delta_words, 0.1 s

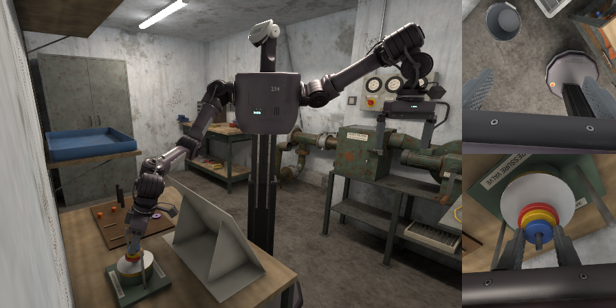R -301 468 653, -30 95 -4, 14 0 -99, 34. L 489 144 671, 0 100 0, -99 0 12, 110. Base. Camera 1410, 0 25 97, 100 0 0

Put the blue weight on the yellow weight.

R down 5 tipaway 0 close 10 L right 0 B500500500
